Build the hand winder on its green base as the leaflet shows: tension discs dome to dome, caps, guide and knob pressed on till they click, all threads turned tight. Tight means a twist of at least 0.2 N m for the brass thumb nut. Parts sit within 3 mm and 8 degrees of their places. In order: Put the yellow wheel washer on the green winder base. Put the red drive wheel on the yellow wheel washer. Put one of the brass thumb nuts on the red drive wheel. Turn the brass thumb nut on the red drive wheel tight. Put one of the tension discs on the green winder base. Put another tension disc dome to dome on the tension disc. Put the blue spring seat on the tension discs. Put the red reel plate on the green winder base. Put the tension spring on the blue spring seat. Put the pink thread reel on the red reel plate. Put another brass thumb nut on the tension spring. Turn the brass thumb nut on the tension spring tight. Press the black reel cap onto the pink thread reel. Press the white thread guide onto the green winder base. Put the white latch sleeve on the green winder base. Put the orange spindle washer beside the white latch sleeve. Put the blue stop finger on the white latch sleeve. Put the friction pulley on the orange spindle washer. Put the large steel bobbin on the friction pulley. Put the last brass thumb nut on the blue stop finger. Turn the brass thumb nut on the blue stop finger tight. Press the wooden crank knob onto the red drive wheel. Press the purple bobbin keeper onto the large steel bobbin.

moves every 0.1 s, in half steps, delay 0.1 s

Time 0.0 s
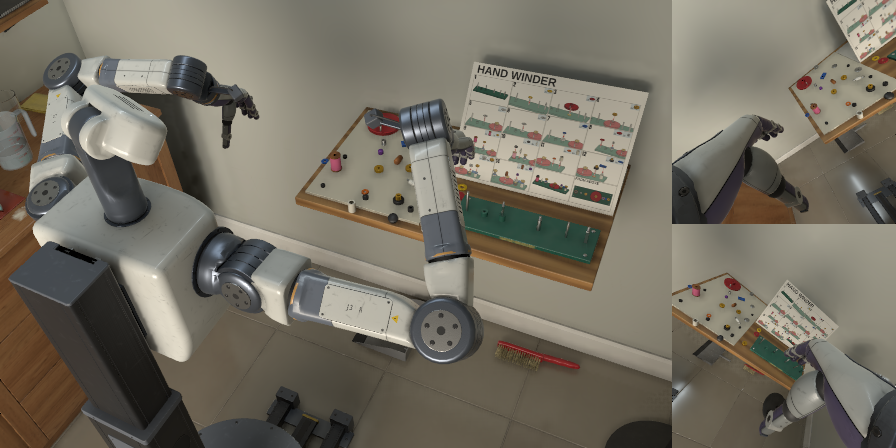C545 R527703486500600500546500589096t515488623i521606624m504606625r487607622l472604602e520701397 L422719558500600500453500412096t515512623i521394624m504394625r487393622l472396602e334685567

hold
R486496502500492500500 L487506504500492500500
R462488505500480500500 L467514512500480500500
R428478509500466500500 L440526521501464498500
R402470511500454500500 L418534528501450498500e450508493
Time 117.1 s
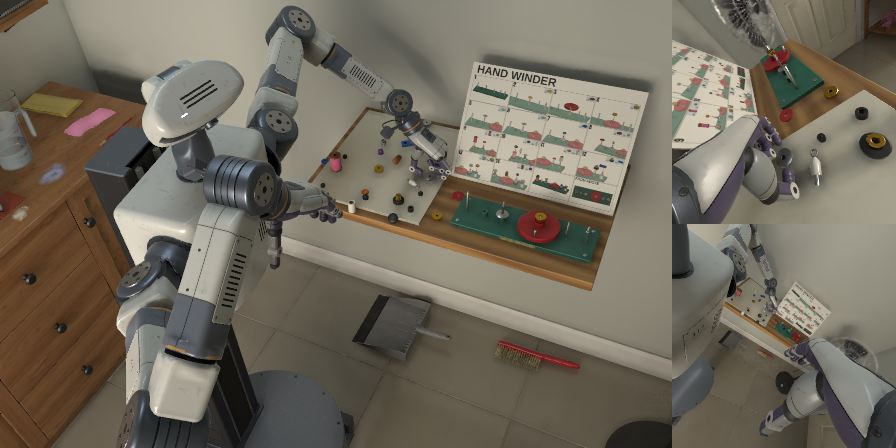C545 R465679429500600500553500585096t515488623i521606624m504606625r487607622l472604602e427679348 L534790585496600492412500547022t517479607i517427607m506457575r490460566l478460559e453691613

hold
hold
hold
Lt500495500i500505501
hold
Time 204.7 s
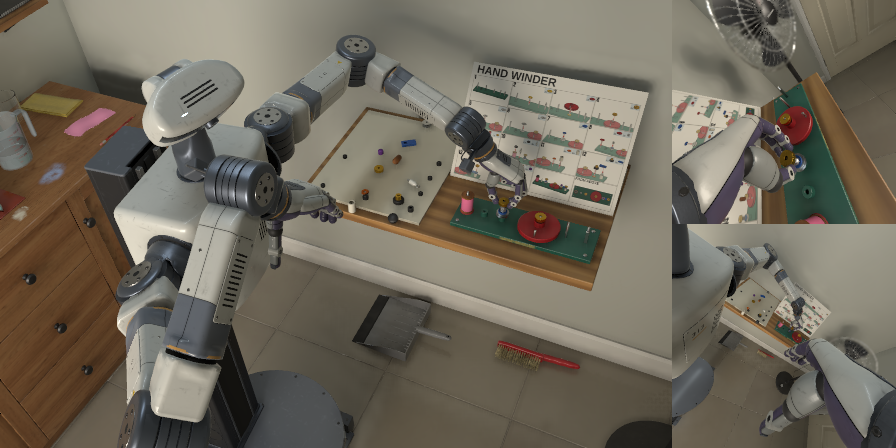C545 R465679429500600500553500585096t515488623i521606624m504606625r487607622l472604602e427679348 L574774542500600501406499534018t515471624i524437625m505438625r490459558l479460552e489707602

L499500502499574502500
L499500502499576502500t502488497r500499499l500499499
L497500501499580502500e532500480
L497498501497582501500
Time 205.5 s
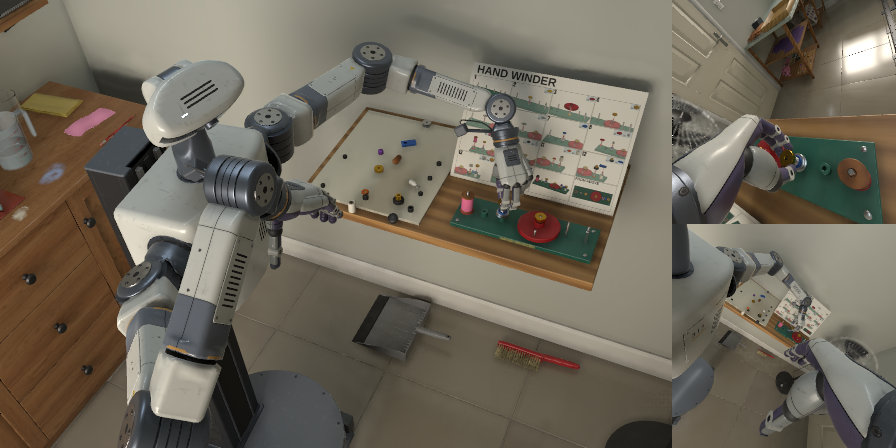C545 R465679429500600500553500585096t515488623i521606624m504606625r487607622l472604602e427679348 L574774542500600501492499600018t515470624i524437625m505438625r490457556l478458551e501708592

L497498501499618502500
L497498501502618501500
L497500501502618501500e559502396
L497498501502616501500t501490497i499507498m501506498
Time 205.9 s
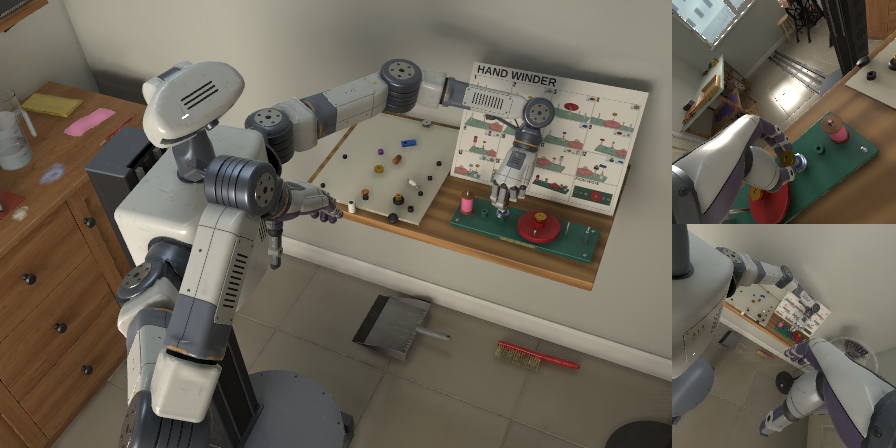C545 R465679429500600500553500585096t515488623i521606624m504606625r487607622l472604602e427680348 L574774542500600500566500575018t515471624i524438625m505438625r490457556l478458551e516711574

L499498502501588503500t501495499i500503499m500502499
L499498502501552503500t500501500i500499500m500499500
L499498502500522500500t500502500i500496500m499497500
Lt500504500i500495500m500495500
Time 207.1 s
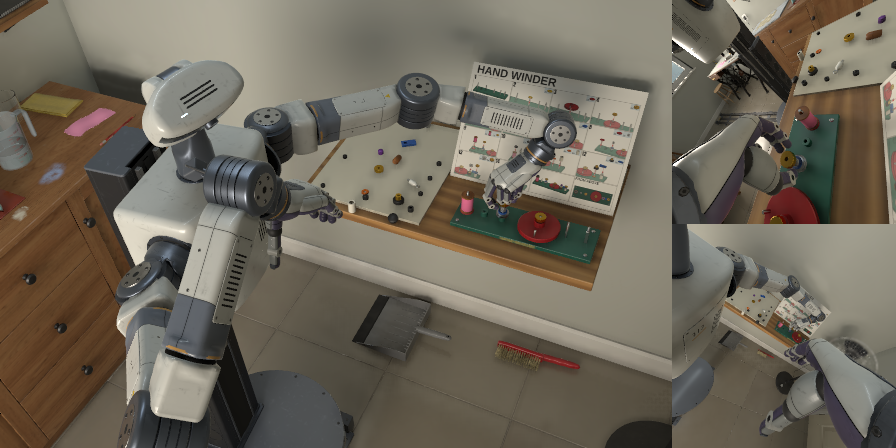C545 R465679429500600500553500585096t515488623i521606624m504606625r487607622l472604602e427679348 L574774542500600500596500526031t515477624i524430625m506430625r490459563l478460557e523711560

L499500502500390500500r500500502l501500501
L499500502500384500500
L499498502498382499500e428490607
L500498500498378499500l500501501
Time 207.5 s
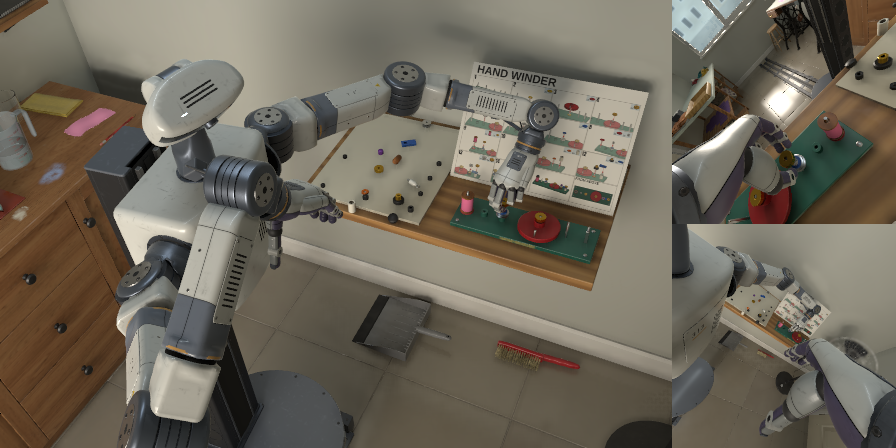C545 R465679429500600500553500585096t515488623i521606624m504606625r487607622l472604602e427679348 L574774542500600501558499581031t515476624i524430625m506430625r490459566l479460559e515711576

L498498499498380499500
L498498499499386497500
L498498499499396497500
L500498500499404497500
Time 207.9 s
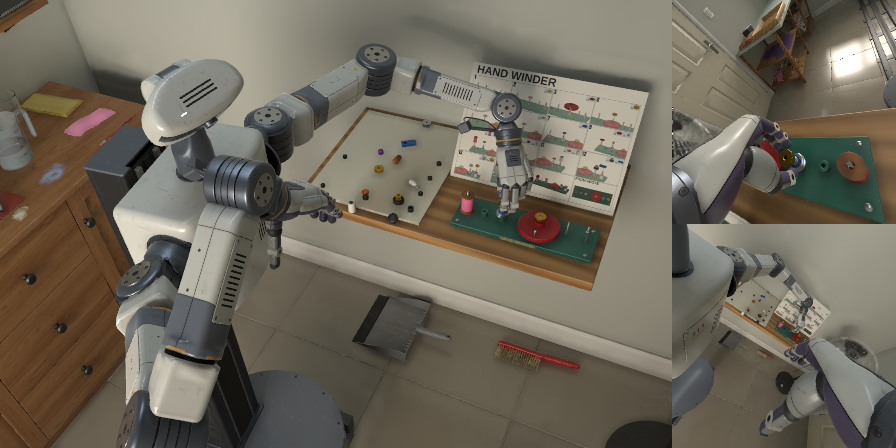C545 R465679429500600500553500585096t515488623i521606624m504606625r487607622l472604602e427679348 L574774542499600502482498598031t515476624i524430625m506430625r490459566l478461560e499708594

L501498498499414497500
L499498497499422497500
L499500497498426499500
L498500499498426499500
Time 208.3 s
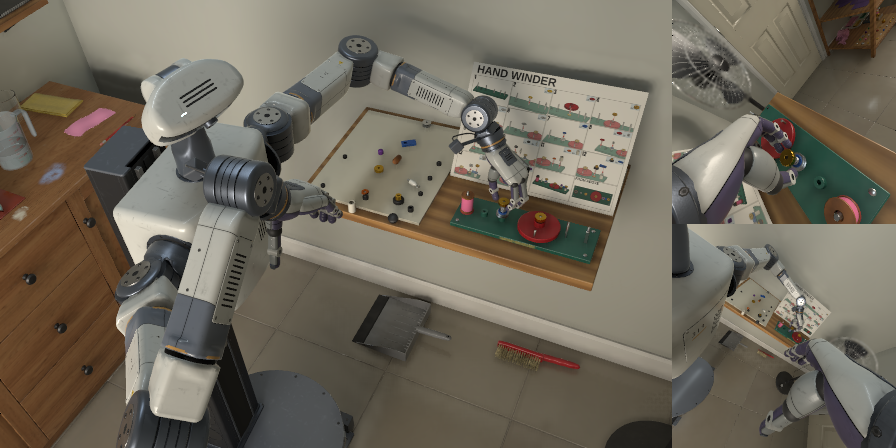C545 R465679429500600500553500585096t515488623i521606624m504606625r487607622l472604602e427679348 L574774542499600501430499571031t515476624i524430625m506430625r490459566l478461560e490706601

L500500500500426500500
L501500498501424498500
Re500502500 L503500499501416498500e522496487
L503498499501406498500
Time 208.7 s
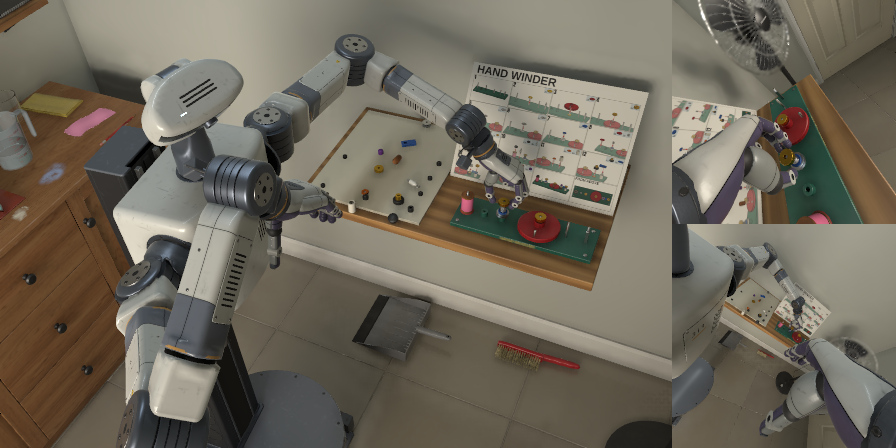C545 R465679429500600500553500585096t515488623i521606624m504606625r487607622l472604602e427679348 L573774542499600500402499522031t515476624i524430625m506430625r490459566l478461560e490706601

L502498501501398498500
L502500501500388500500
L502502501502382501500e578498434
L503500499502380501500
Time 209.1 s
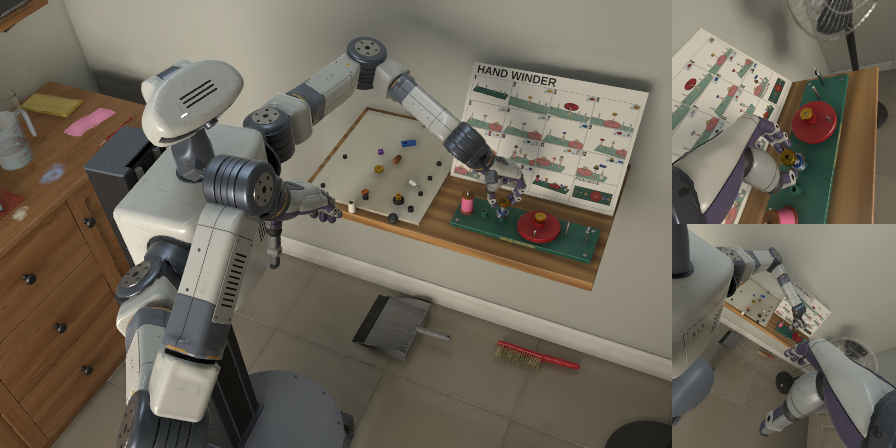C545 R465679429500600500553500585096t515488623i521606624m504606625r487607622l472604602e427679348 L573774542500600499407500463031t515476624i524430625m506430625r490459566l478461560e498706595

L501500498502380501500
L498502499501380503500e570508414
L497502501501380503500
L498500499501380503500
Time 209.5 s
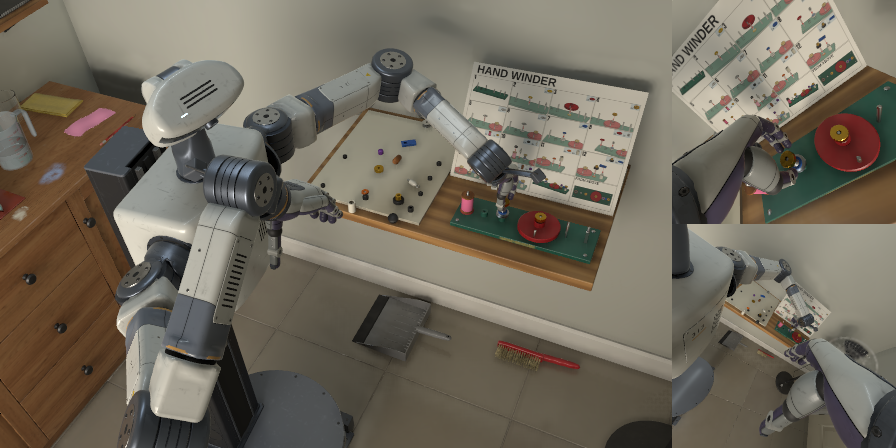C545 R465679429500600500553500585096t515488623i521606624m504606625r487607622l472604602e427679348 L574774542501600499463500407031t515476624i524430625m506430625r490459566l478461560e512707581

L498500499501388503500t500495500i500505500m500504500e540518430
L499502497501408503500e532496440
L498500499501440503500t500495500i500505500m500504500
L500500500500480500500t500501500i500505500m500505500e511482483
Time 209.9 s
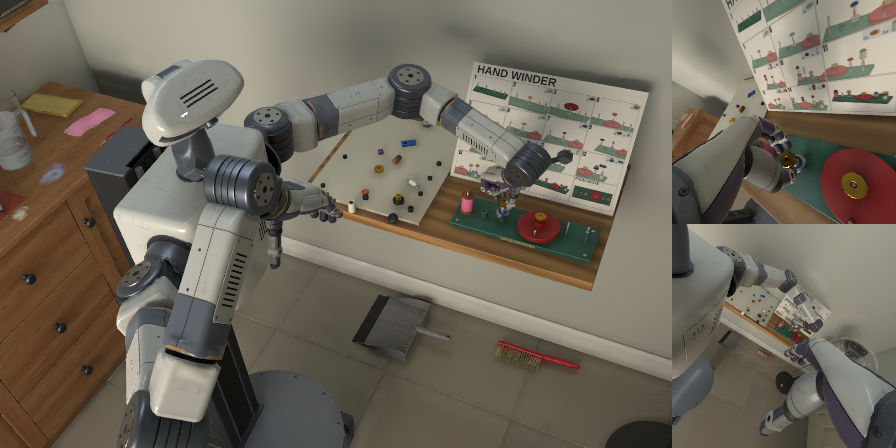C545 R465679429500600500553500585096t515488623i521606624m504606625r487607622l472604602e427679348 L574774542500600500536500407024t515473624i524434625m506433625r490459566l478461560e520709567

L499500502500528500500i500505500
L499500502500576500500i499500500m500505500
L499498502499608502500t501496499i499502499m500500499e468478558
L500500500499618502500t501490498i499504499m500502499r500500498l500500498
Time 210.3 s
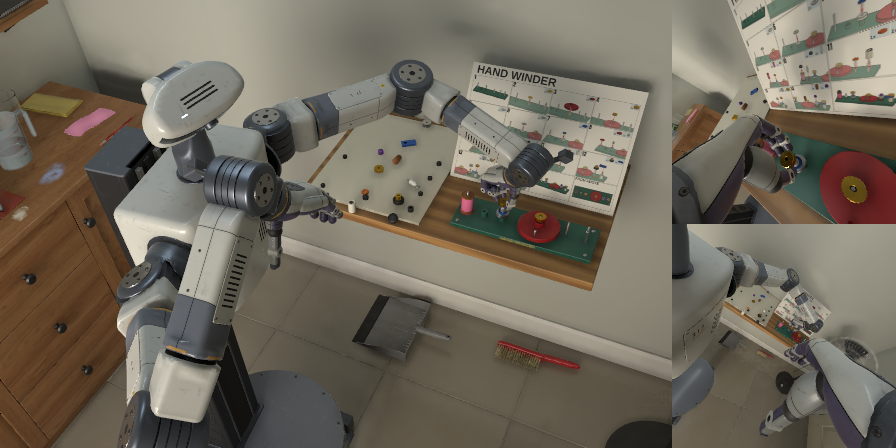C545 R465679429500600500553500585096t515488623i521606624m504606625r487607622l472604602e427679348 L574774542500600500525500403022t515474625i524437626m506438625r490459566l478461560e519706568

L501500498500618500500t501485497i499508498m500504498r500500497l501500497
L498502499500618500500t500485496m500506498
L500500500498618499500i499508497r500500497l501499497
L499500502498620499500i499509497m499507497r500500497
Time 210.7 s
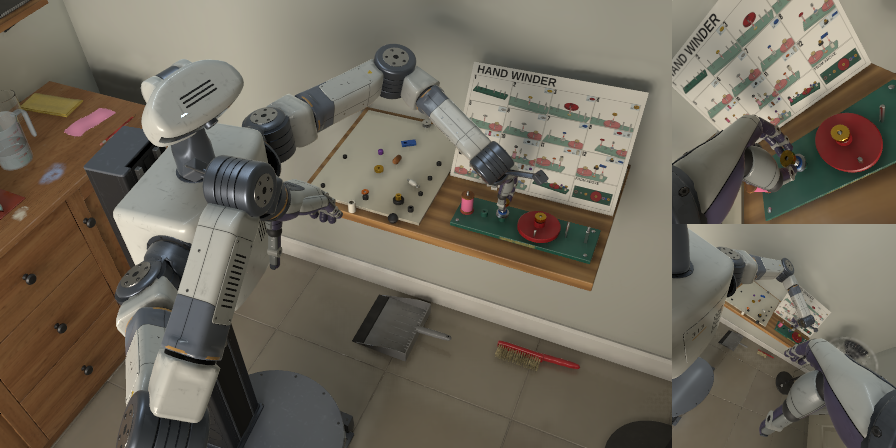C545 R465679429500600500553500585096t515488623i521606624m504606625r487607622l472604602e427679348 L574774542499600501447500415018t516471624i524437626m506438625r490459564l479461557e510703582

L499500502498620499500l501499498
L498500499500616500500r500500497l500500498
L498500499498606499500
L497500501497594501500m500506498r500499497l500500498
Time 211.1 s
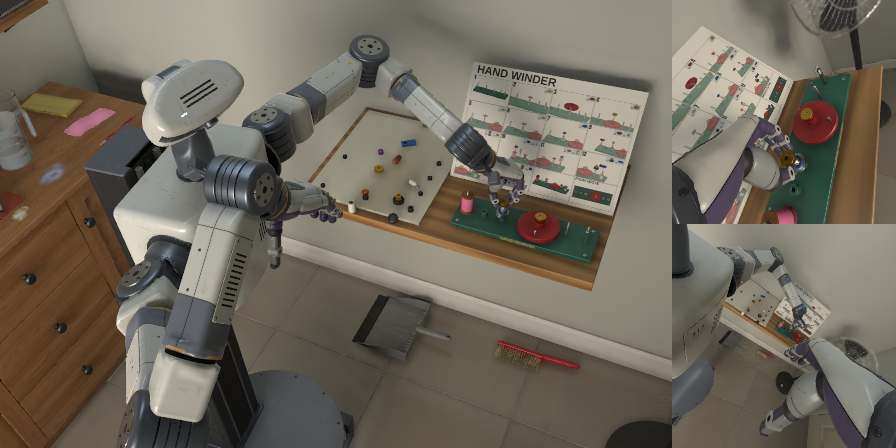C545 R465679429500600500553500585096t515488623i521606624m504606625r487607622l472604602e427679348 L574774542499600501402500479017t515470624i524438625m506438624r490459561l479460554e496705597

L497500501497586501500
L497500501497578501500
L499500502497574501500t500488497r500499498l500499499
L499500502497572501500
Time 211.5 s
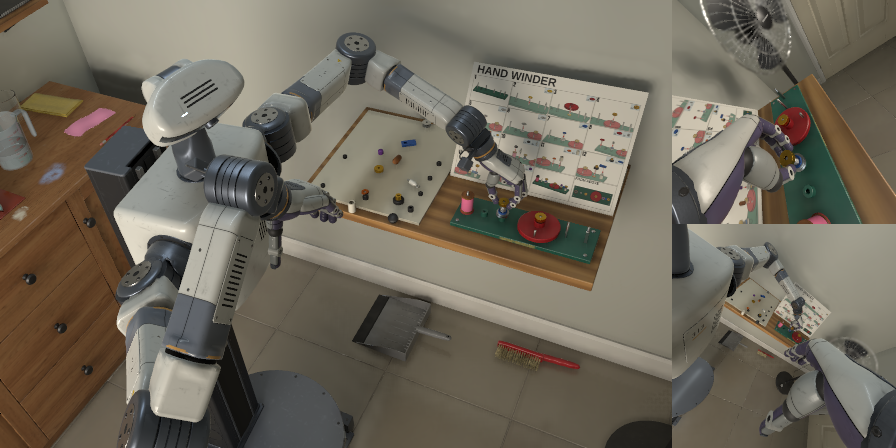C545 R465679429500600500553500585096t515488623i521606624m504606625r487607622l472604602e427679348 L574774542500600501408499539017t515470624i524438625m505437625r490459558l479460553e489705602

Re498500499 L499500502499574502500e516494490
L499500502499574502500r499499499l500499499
L499500502499576502500
L499500502497582501500
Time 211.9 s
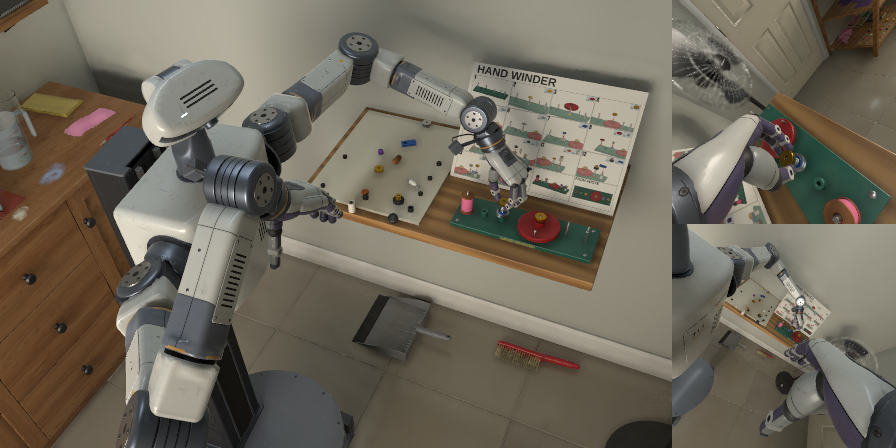C545 R465679429500600500553500585096t515488623i521606624m504606625r487607622l472604602e427679348 L574774542500600501438499578018t514470624i524438625m506437625r490458556l478459551e492705600

L499500502497596501500
L500500500499610502500
L500500500499618502500
L500500500499620502500e588512401
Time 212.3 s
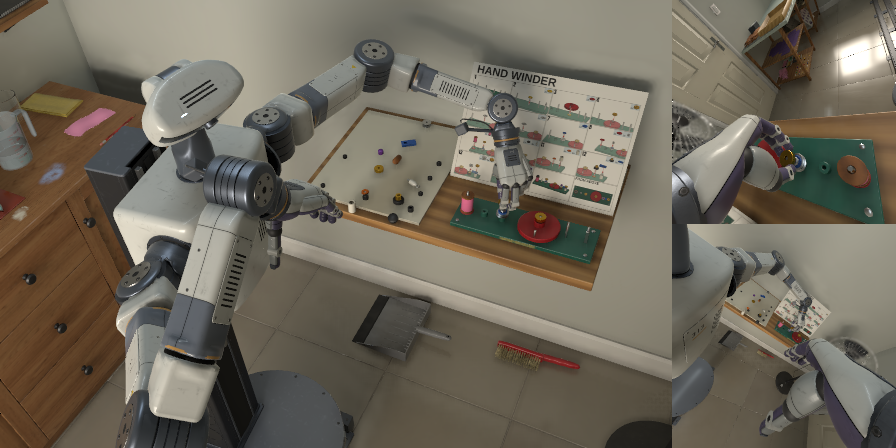C545 R465679429500600500553500585096t515488623i521606624m504606625r487607622l472604602e427679348 L574774542501600501496499600017t514470624i524438625m506437625r490457556l478458551e502707592

L500500500499620502500t501489497i498508498
L500498500502618501500t501488497m500508497
L498500499502618501500e557504396
L500500500502610501500t500491498i499506498m500505498
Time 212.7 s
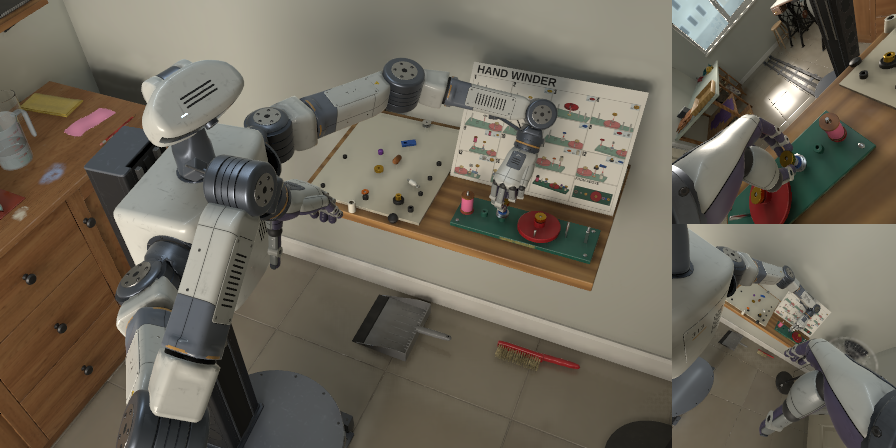C545 R465679429500600500553500585096t515488623i521606624m504606625r487607622l472604602e427679348 L574774542500600500570500571018t514471624i524438626m506438625r490457556l478458551e517709572

L500500500502578501500t500497499i500501499m500501499
L500500500502544501500t500501500i500498500m500498500
Lt500503499i500496500m500496500
Lt500504499i500493500m500494500
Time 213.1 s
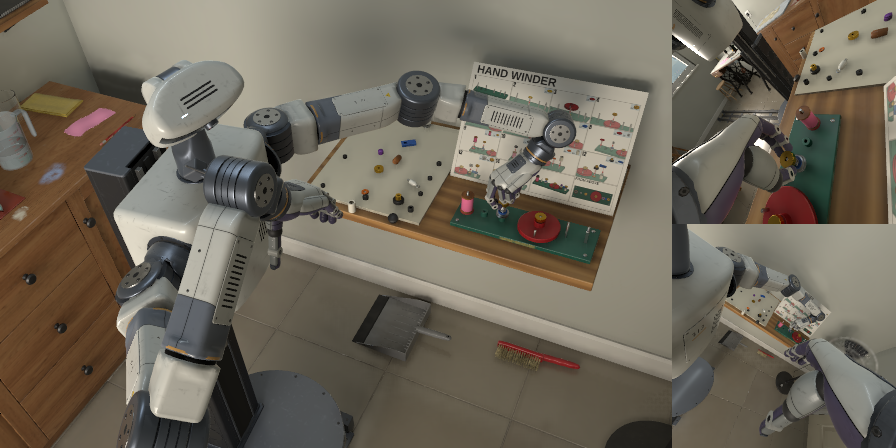C545 R465679429500600500553500585096t515488623i521606624m504606625r487607622l472604602e427679348 L574774542500600500597500523020t515473625i524437625m505438625r490457556l478458551e523709560

Lt500504500m500494501r500502504l500501501
Lt500502500r500501504l501502505
Lm501498500r500502507l500501504
Ll500500504
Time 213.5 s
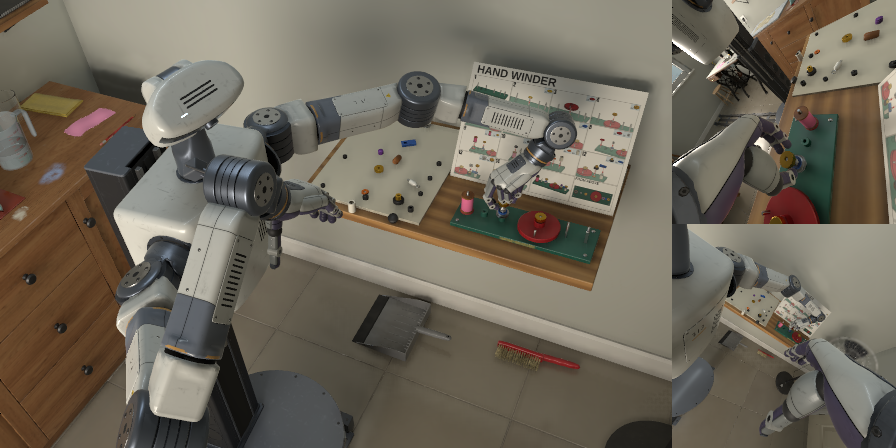C545 R465679429500600500553500585096t515488623i521606624m504606625r487607622l472604602e427679348 L574774542500600500598500521031t515477624i524431625m506431625r490459559l478459553e523709559

L500500500500492500500r500501505l500501504
L500500500500462500500r500500502
L499500502500428500500r500500502l501501503e481496546
L499502502500400500500
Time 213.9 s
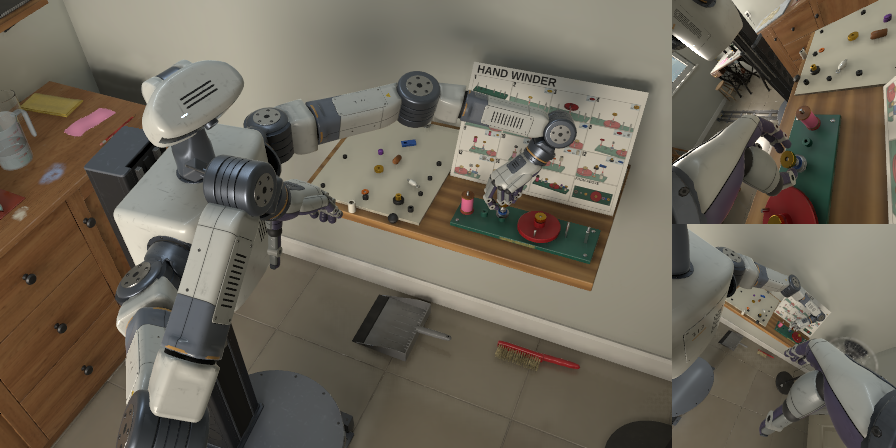C545 R465679429500600500553500585096t515488623i521606624m504606625r487607622l472604602e427679348 L574774542500600501595500530031t515476624i524430625m506430625r490460565l478461558e523710561

L499500502500386500500
L499500502498380499500
L499498502499378497500e421486612
L499498502499378497500
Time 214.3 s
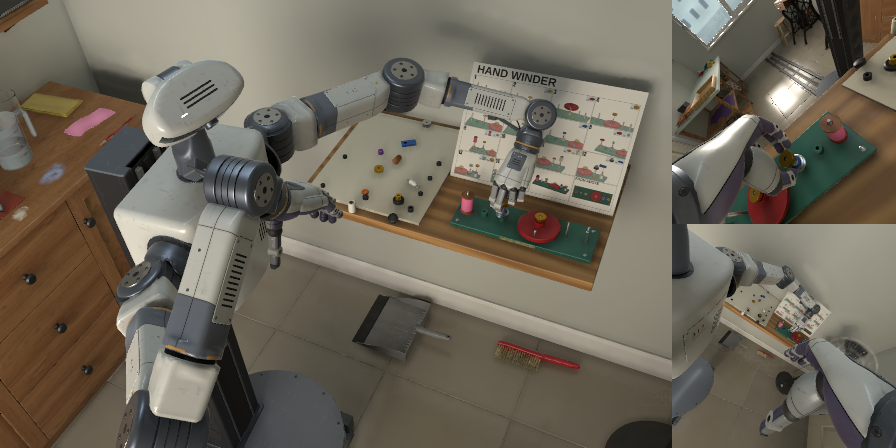C545 R465679429500600500553500585096t515488623i521606624m504606625r487607622l472604602e427679348 L574775542499600501543499590031t515476624i524430625m507430625r490460566l479461559e510708583

L498498499498380499500
L498498499496390498500
L500498500499398497500
L500500500499410497500
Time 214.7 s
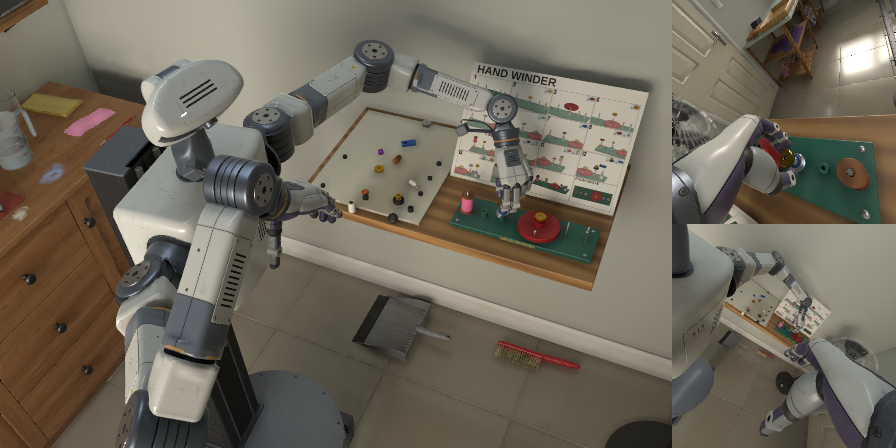C545 R465679429500600500553500585096t515488623i521606624m504606625r487607622l472604602e427679348 L574774542499600501474499597031t515476624i524430625m507430625r490460566l479461559e498706595

L501500498499420497500
L499498497499426497500
L498498499500428500500
L498500499500428500500
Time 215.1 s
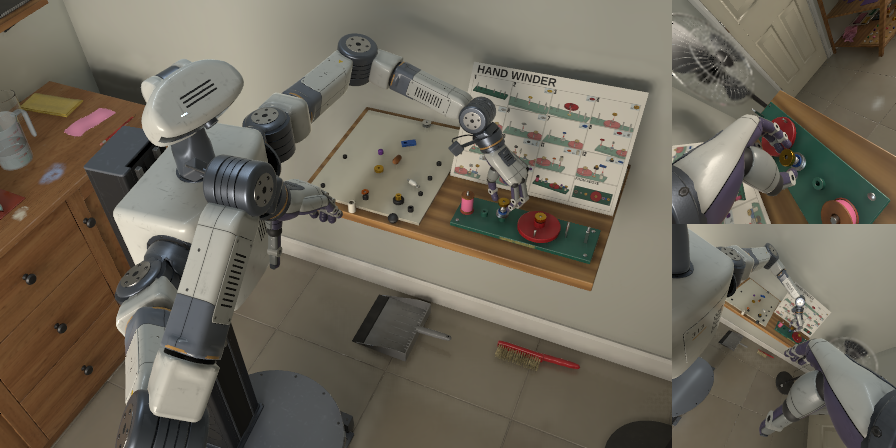C545 R465679429500600500553500585096t515488623i521606624m504606625r487607622l472604602e427679348 L574775542499600501426499567031t515476624i524430625m507430625r490460566l479461559e490705601

L500502500500426500500
L503500499501424498500e513494493
L503498499501414498500
L503498499501400498500
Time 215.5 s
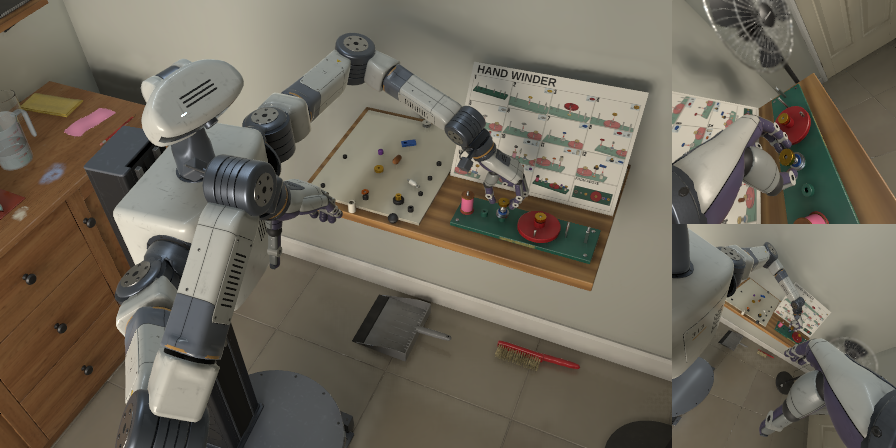C545 R465679429500600500553500585096t515488623i521606624m504606625r487607622l472604602e427679348 L573775542499600500403499524031t515476624i524430625m507430625r490460566l479461559e490705601

L501500498500388500500
L503500499500382500500i500501500
L502502501502392501500t500496500i500505500m500504500e572502438
L500502500503408499500
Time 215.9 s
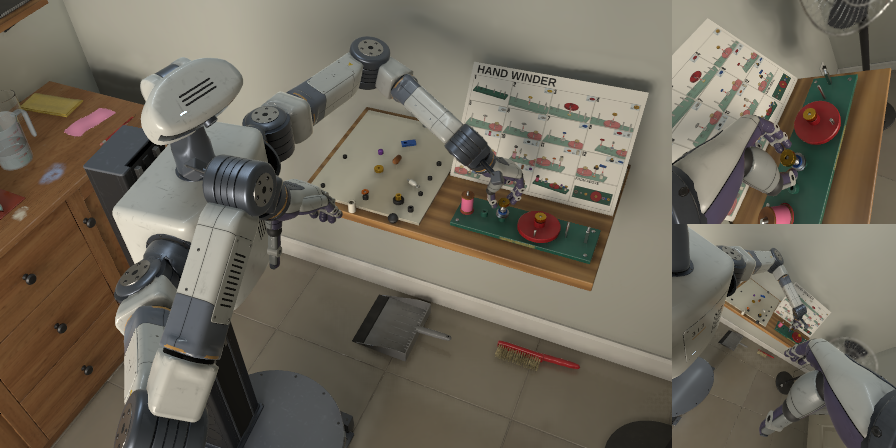C545 R465679429500600500553500585096t515488623i521606624m504606625r487607622l472604602e427679348 L574774542500600499411499454031t515476624i524430625m507430625r490460566l479461559e500706594

L500500500502442501500i500505500m500504500
L498500499502482501500t500497500i500505500m500504500
L499500502501534503500i500505500m500504500
L499502502501580503500t500497501i500501500m500504501
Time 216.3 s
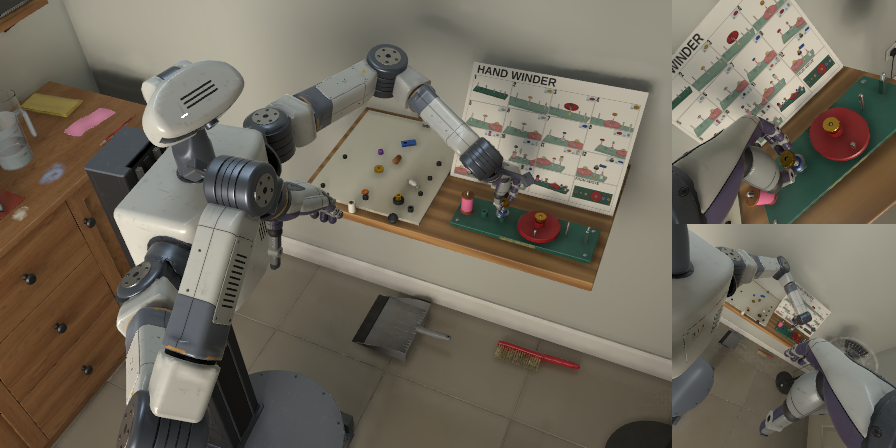C545 R465679429500600500553500585096t515488623i521606624m504606625r487607622l472604602e427679348 L574774542501600500437500422022t515473624i524436625m506435625r490460566l479461559e507706586

L497500501499610502500t500498500i500502499m499500500
L497500501500620500500t501492498i499504499m500501499r500500498l500500498
L498500499498614499500t501487496i499508498m500504497r500500497l501500497
L498500499498600499500i498509497m500506497
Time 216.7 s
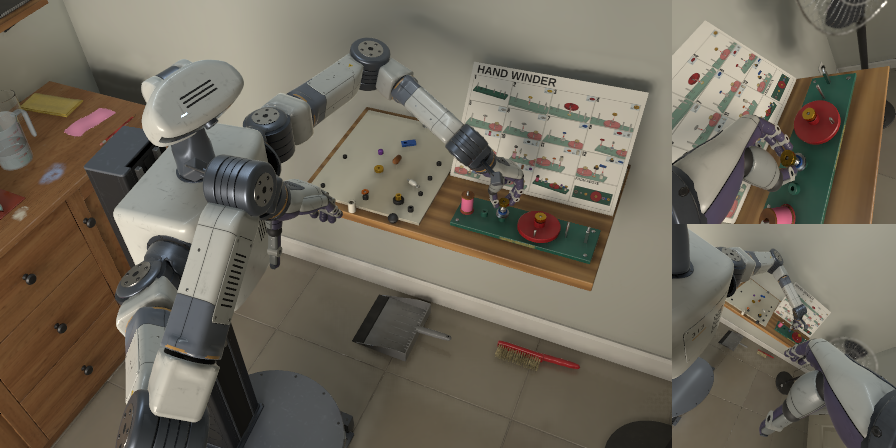C545 R465679429500600500553500585096t515488623i521606624m504606625r487607622l472604602e427679348 L574774542499600501403499475020t515471624i524436626m506436625r490460566l479461559e496706597

L500500500497590501500t500488497i498511497m500507498r500500497l501499497
L500500500498582499500r500500497
Re500500500 L498500499498578499500l500500498e494494504
L497500501498576499500t501487496r500500497l500500498
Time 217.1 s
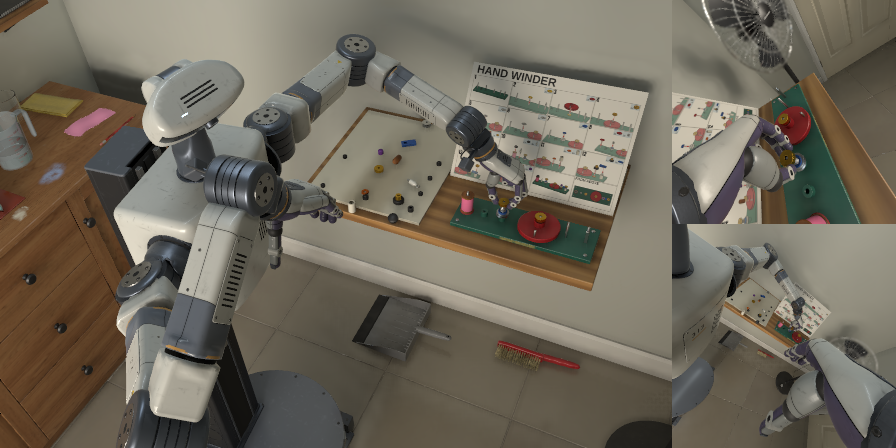C545 R465679429500600500553500585096t515488623i521606624m504606625r487607622l472604602e427679348 L574775542499600501407499537018t515470624i524437626m506437625r490460562l479460555e489706602

L499500502499574502500
L499500502499576502500r500499497l500499498
L500500500498578499500
L498500499498586499500
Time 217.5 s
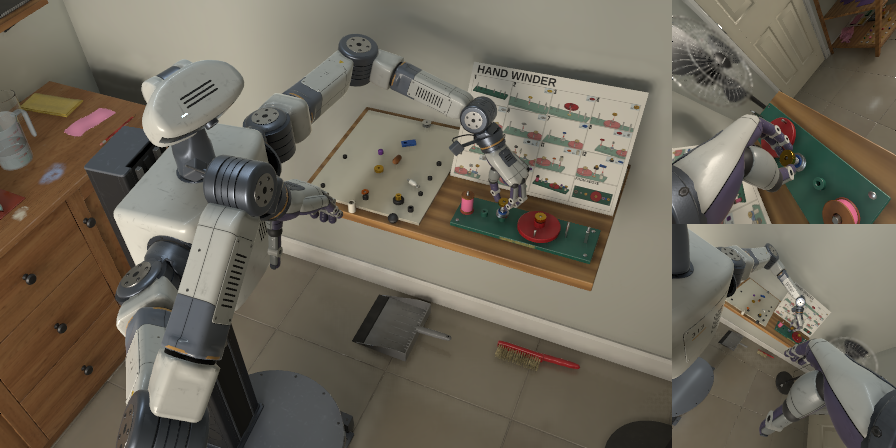C545 R465679429500600500553500585096t515488623i521606624m504606625r487607622l472604602e427679348 L574774542499600501437498577018t514470624i524437626m506437625r490460559l479460553e492706600

L498500499497602501500i499510497r500499498l500499499
L500500500499614502500t501491498i499508498m500505498
L500500500499620502500r500499499l500499499
L498500499500622500500r500498499
